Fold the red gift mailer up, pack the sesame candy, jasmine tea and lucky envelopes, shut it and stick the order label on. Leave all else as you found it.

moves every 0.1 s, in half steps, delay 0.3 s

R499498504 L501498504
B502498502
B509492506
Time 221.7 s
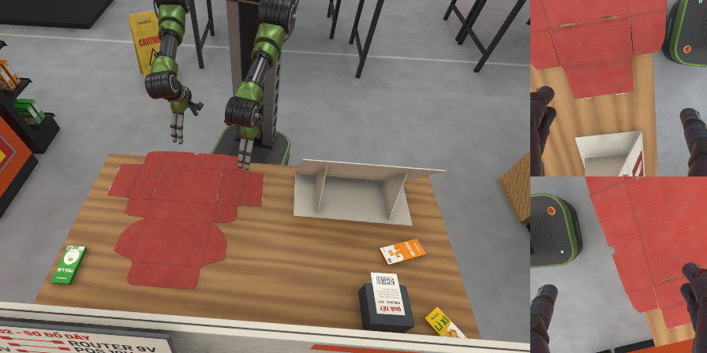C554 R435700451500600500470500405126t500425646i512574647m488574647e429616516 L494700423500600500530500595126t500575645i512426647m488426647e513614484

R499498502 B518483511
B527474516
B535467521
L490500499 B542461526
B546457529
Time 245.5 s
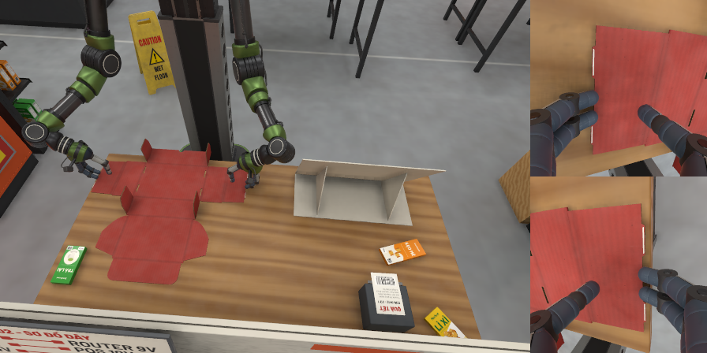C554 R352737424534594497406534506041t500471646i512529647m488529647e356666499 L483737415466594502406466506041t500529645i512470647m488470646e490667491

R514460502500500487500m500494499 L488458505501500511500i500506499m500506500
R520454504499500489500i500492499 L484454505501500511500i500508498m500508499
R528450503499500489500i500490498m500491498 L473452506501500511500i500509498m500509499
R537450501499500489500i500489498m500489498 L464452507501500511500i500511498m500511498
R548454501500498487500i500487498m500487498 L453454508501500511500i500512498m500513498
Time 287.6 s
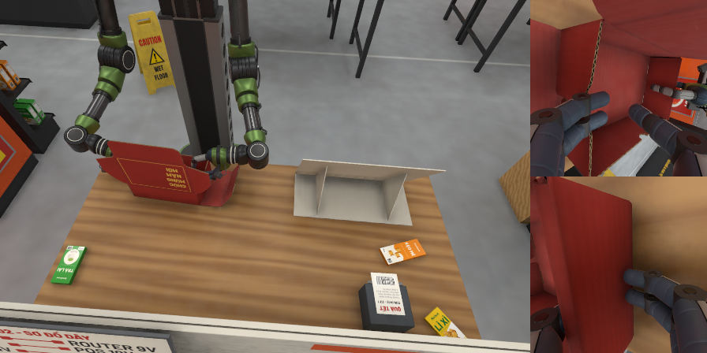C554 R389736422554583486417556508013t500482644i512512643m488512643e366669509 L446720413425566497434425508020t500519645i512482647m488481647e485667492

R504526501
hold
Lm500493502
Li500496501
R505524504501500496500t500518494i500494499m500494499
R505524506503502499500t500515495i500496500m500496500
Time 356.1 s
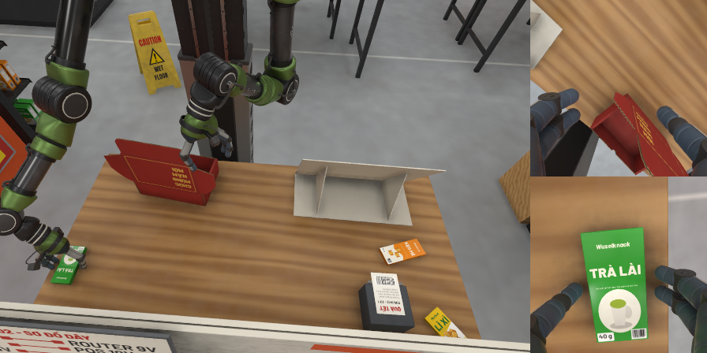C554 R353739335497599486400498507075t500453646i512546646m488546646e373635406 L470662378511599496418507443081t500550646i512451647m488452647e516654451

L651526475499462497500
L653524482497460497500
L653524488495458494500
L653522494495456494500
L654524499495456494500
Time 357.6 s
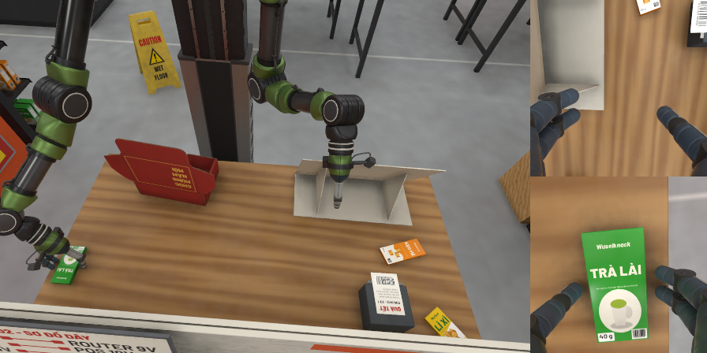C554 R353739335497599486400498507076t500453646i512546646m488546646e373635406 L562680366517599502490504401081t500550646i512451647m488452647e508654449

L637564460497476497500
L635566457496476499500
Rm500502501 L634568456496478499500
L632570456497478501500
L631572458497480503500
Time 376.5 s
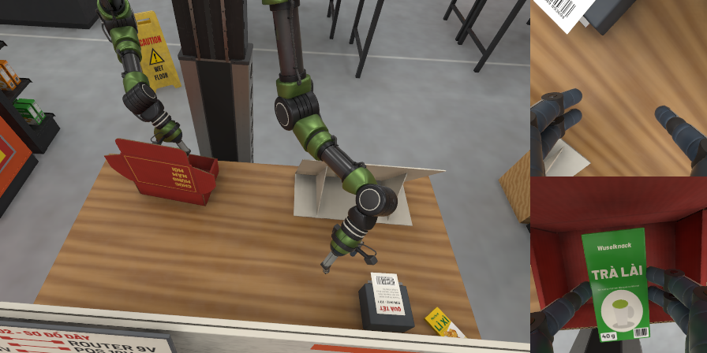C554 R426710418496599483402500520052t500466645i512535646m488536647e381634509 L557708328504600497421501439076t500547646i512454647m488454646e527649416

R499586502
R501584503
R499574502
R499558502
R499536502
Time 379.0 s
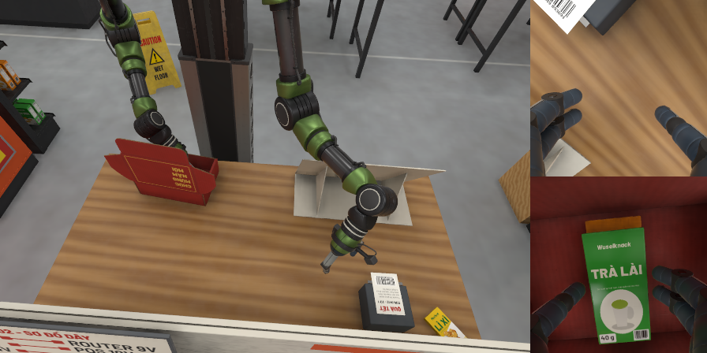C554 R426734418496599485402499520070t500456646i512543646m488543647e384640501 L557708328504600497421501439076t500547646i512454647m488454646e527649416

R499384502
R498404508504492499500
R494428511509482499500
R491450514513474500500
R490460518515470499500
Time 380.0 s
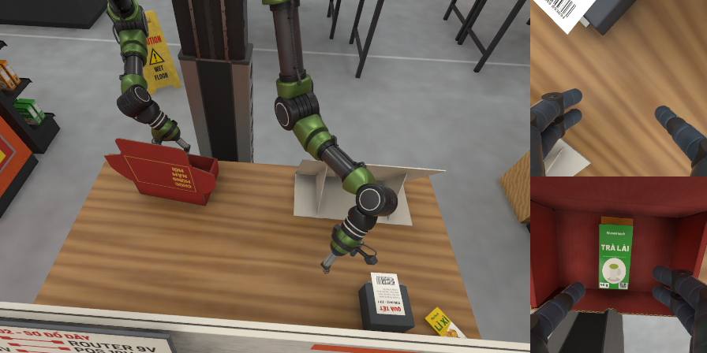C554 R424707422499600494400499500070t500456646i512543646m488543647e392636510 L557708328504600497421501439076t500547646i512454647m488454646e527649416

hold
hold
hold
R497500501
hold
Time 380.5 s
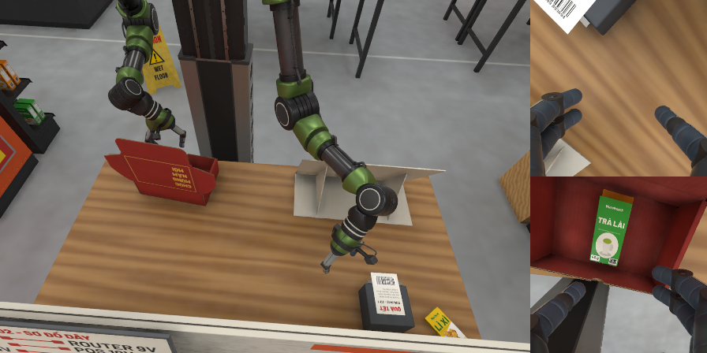C554 R421703429500600500401500486070t500456646i512543646m488543647e398635512 L558708328504600497421501439076t500547646i512454647m488454646e527649416

hold
B500502500
B501508499
B503517498
B504527497
R507498498500500500500 B505536496
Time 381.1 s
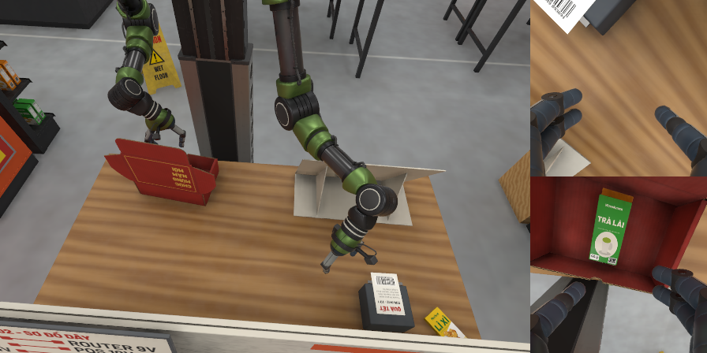C554 R421703429500600500401500486070t500456646i512543646m488543647e398635512 L558708328504600497421501439076t500547646i512454647m488454646e527649416

R509498499 B506544495
B508551495
B508557494
B509561494
B509564493
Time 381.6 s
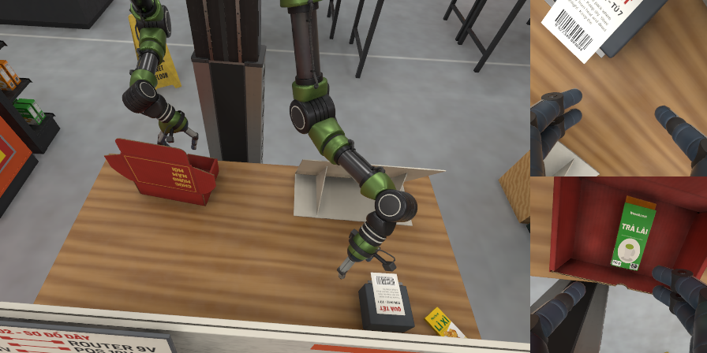C554 R438703425500600500401500487070t500456646i512543646m488543647e419635508 L573707322504600497420502440076t500547646i512454647m488454646e547649409

B510565493
B510566493
B509565493
B509562493
B508558494
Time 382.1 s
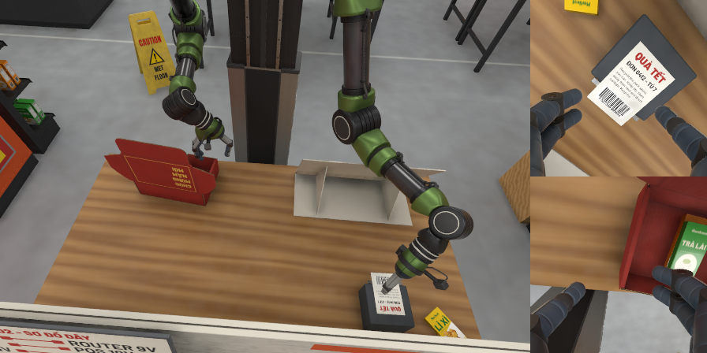C554 R465703419500600500401500489070t500456646i512543646m488543647e446635502 L598707312504600497419501442076t500547646i512454647m488454646e571649401

B508553495
B507547495
B506539495
B504531496
B503522498
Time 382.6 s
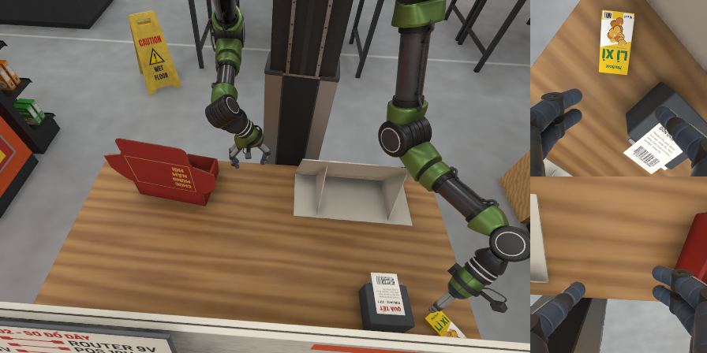C554 R498703410500600500400500492070t500456646i512543646m488543647e482635493 L628708300504600497417501444076t500547646i512454647m488454646e604649389

B502512499
hold
hold
hold
hold
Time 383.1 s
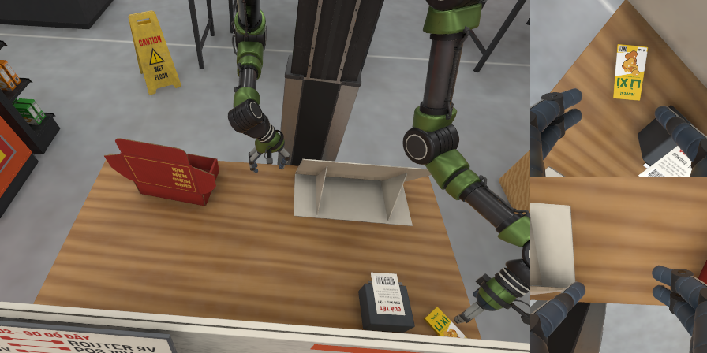C554 R509703406500600500400500493070t500456646i512543646m488543647e492635491 L638708296504600497417501445076t500547646i512454647m488454646e613649386

hold
hold
hold
hold
hold
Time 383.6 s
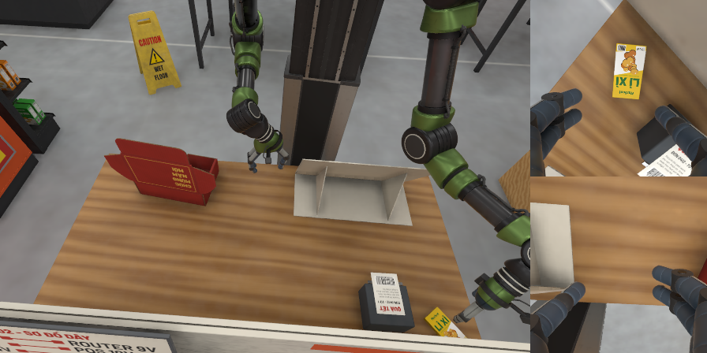C554 R508703407500600500400500492070t500456646i512543646m488543647e491635491 L637707296504600497417502445076t500547646i512454647m488454646e613649386

L495530490
L492562479
L489590467
L489602467
L493606475
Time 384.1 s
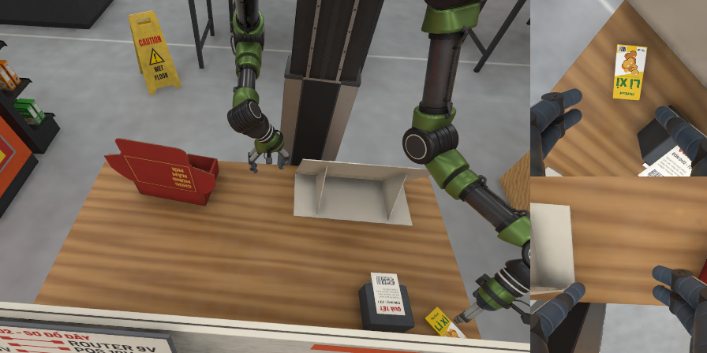C554 R509703406500600500400500493070t500456646i512543646m488543647e492635491 L637710295504600497417501445076t500547646i512454647m488454646e614648384

L495608488
L497598497
L497582501
L499552504
hold
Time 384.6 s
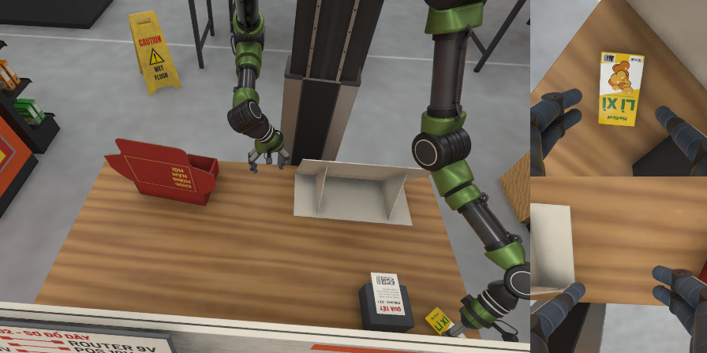C554 R509703406500600500400500493070t500456646i512543646m488543647e492635491 L636728290504600497417502445076t500547646i512454647m488454646e616645376

hold
hold
hold
Lt500496500i500504500m500505500
Lt500488500i500512500m500512500
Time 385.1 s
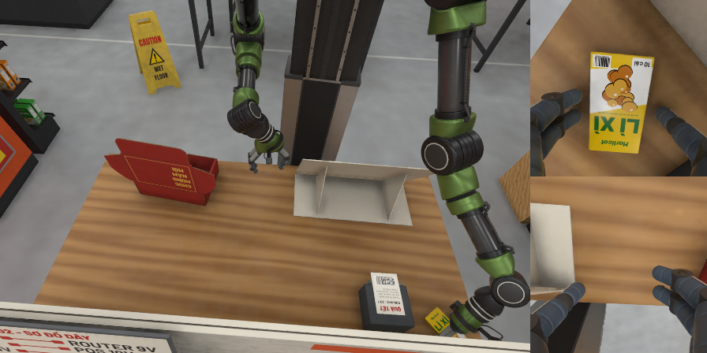C554 R509703406500600500400500493070t500456646i512543646m488543647e492635491 L636739290504600497417501445076t500547646i512454647m488454646e619641371

Lm500512500
Lt500488500i500512500m500512500
Lt500498500i500502500m500502500
Lt500493499i500505499m500504500
Lt500487497i500508498m500508498
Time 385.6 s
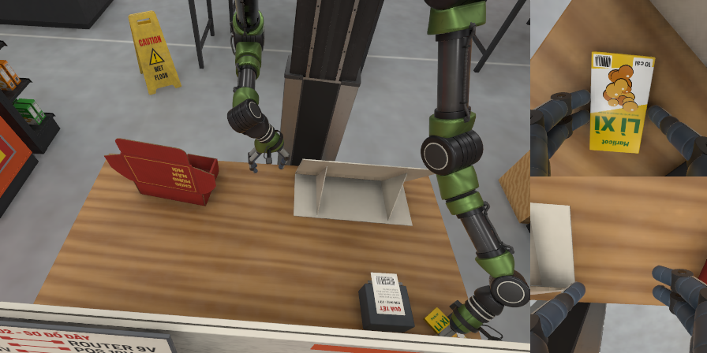C554 R509703406500600500400500493070t500456646i512543646m488543647e492635491 L636739290504600496417501445055t500538646i512465647m488465646e619642371

Lt500486497i500509498m500509498
L499496502t500486497i500511498m500511498
L500480500t500487498
L499458502
L500424500
L499406504
L499420502
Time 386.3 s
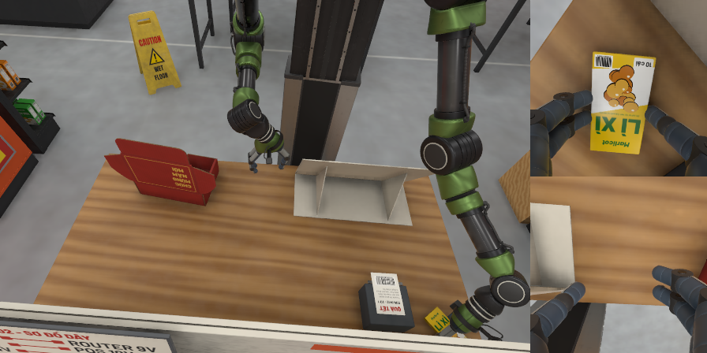C554 R509703406500600500400500493070t500456646i512543646m488543647e492635491 L636738290504600497417501445052t500535645i512466647m488466646e618642371

L499452504
hold
hold
L500496500
hold
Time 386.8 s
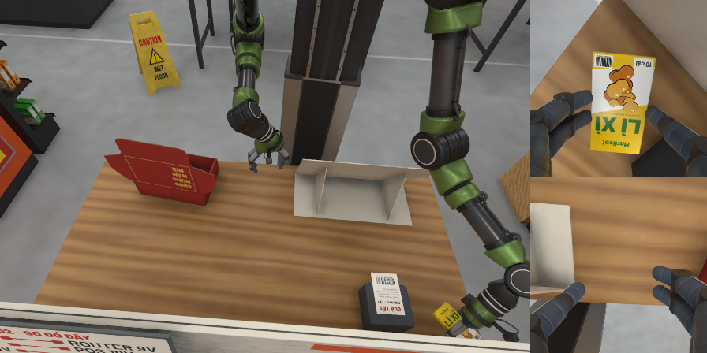C554 R509703407500600500400500493070t500456646i512543646m488543647e492635491 L636725290504600496417501445052t500535645i512466647m488466646e616645378

L484482505496504501500
L456458513489512501500
L426436516483518501500
L405426516479522500500
L393428514477522499500
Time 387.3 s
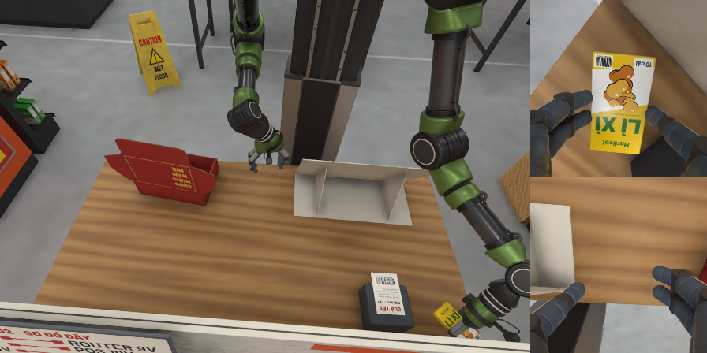C554 R509703406500600500400500493070t500456646i512543646m488543647e492635491 L634722290504600495416500446052t500535645i512466647m488466646e614647380

L386438516475522498500
L382448521475522500500
L380458529473522500500
L379466537473522500500
L379472545473520500500
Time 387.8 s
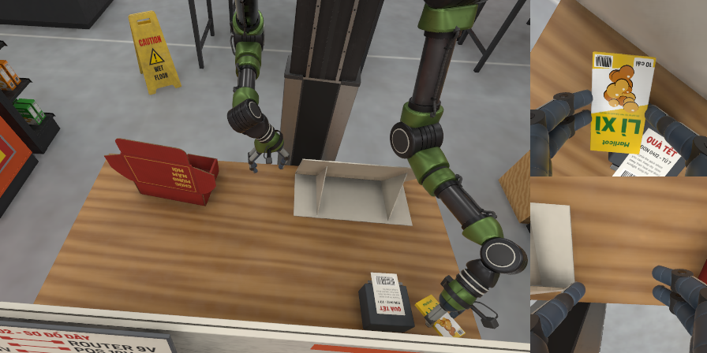C554 R509703406500600500400500493070t500456646i512543646m488543647e492635491 L613709292503598479409494460052t500535645i512466647m488466646e605652394

L382472548474522502500
L383470551474522502500
L404472543479520502500
L438482529
hold
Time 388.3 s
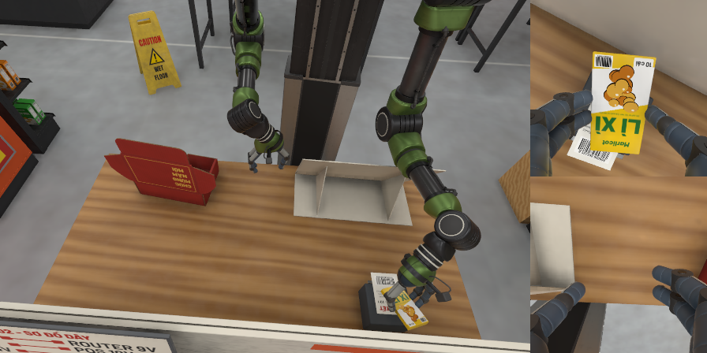C554 R509703407500600500400500493070t500456646i512543646m488543647e492635491 L589703300499592461404488475052t500535645i512466647m488466646e600654411

hold
hold
hold
hold
L499498502
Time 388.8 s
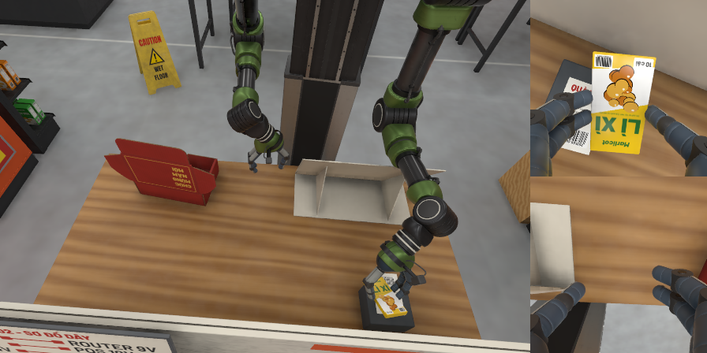C554 R509703407500600500400500493070t500456646i512543646m488543647e492635491 L581701303497590456403487481052t500535645i512466647m488466646e600654417

R499494502 L499494502
R499482502e500482500 L499480502e500482500
R500466500e500466500 L499464502e500466500
R500454500e498452499 L500452500e500452500
R500456500e498454499 L501456503e500454500
R499470502e500468500 L501470503e500468500
hold
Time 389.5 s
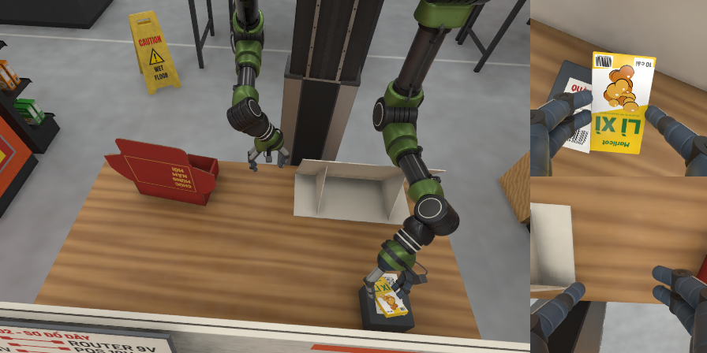C554 R508699406500600500400500493070t500456646i512543646m488543647e492631491 L581697303496590456403487481052t500535645i512466647m488466646e600650417

L500494500
hold
R502498501
hold
hold
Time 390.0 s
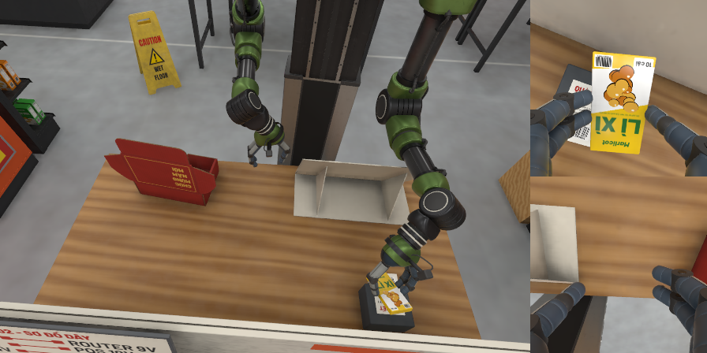C554 R508695407500600500400500493070t500456646i512543646m488543647e492627491 L581693303496590456403487481052t500535645i512466647m488466646e600646417

B499499500
B497495500
B492489500
B487483499
B483476499
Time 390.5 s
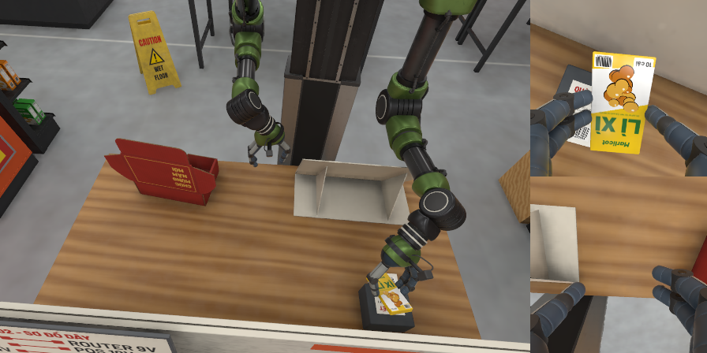C554 R509695407500600500400500492070t500456646i512543646m488543647e491627491 L581693303496590456403487481052t500535645i512466647m488466646e599646417

B479470499
B474464499
B470459498
B467454498
B464450498
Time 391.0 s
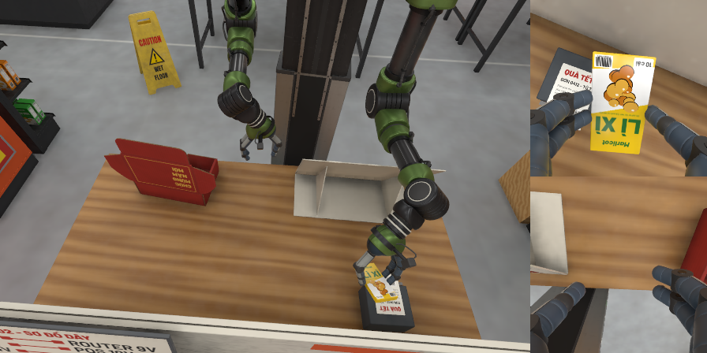C554 R500695415500600500400500493070t500456646i512543646m488543647e483627499 L573693311496590456403487482052t500535645i512466647m488466646e591646425

B461447498
B459444498
B458442498
L499498504 B457440498
B456440497
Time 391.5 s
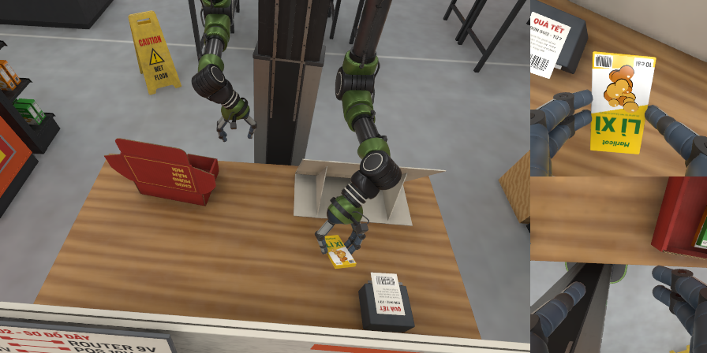C554 R477695439500600500400500493070t500456646i512543646m488543647e457627527 L548693335496590456402487482052t500535645i512466647m488466646e565646452

B456440497
B457440498
B458441498
B459444498
B461447498
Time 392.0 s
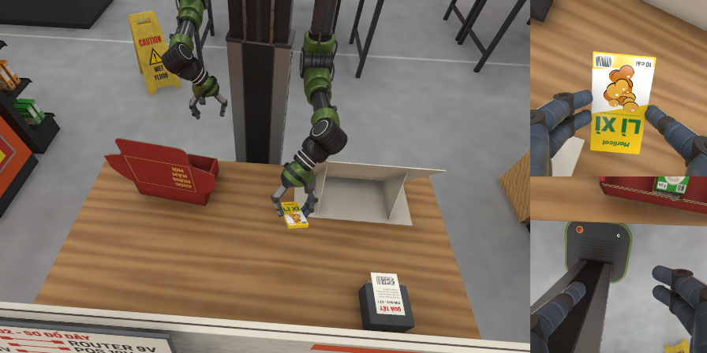C554 R452695465500600500400500494070t500456646i512543646m488543647e437627549 L523693360496590456402487483052t500535645i512466647m488466646e544646474

B464451498
B467455498
B471460498
B475465499
B479471499
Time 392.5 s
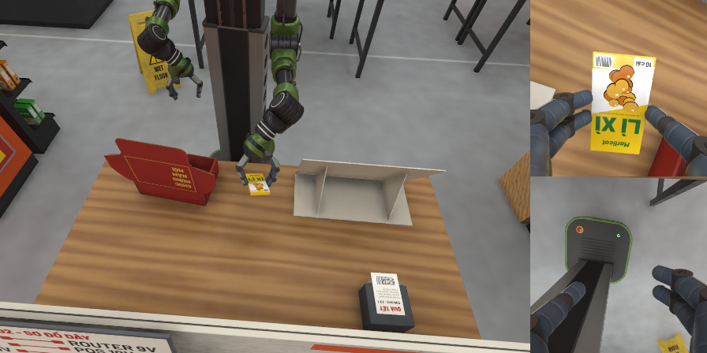C554 R426695493500600500400500495070t500456646i512543646m488543647e409627580 L495692388495590456402487484052t500535645i512466647m488466646e516646503

B483476499
B487483499
B492489500
hold
hold
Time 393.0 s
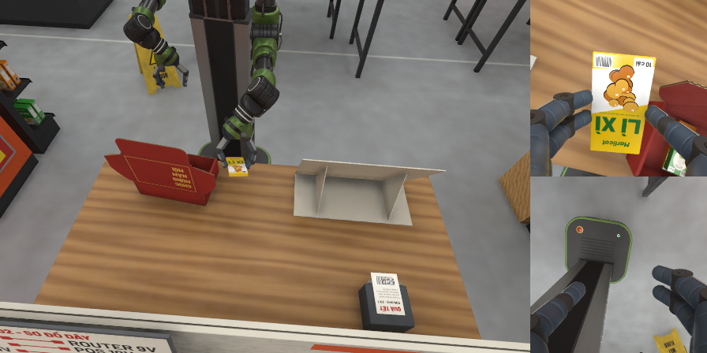C554 R412695508500600500400500496070t500456646i512543646m488543647e397627593 L481692402495590456402487484052t500535645i512466647m488466646e503646516

hold
hold
hold
hold
R497500497498500499500t500501500i500499500m500499500 L491498508500502500500
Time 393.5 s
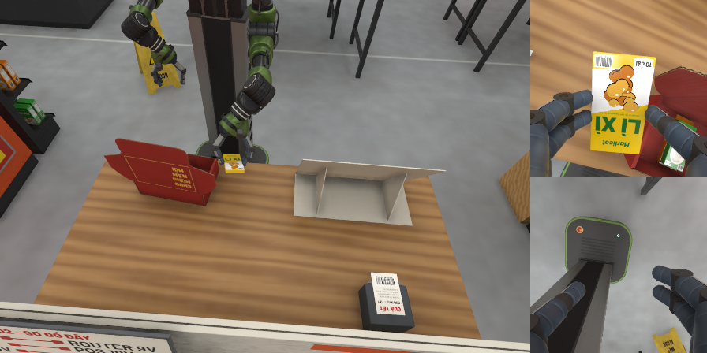C554 R411695509500600500400500496070t500456646i512543646m488543647e396627594 L481693403495590456402487484052t500535645i512466647m488466646e502646517

R486502458492504498500t500509500i500491500m500491500 L461498530505508497500
R475506414487508494500t500512500i500488500m500488500 L427502552513518494500
R460508380482512492500t500512500i500488500m500488500 L392510562518524491500
R450508368480514490500t500512500i500488500m500488500 L372520558520528490500
R440506365478514489500t500503500i500498500m500498500 L363528547520530490500
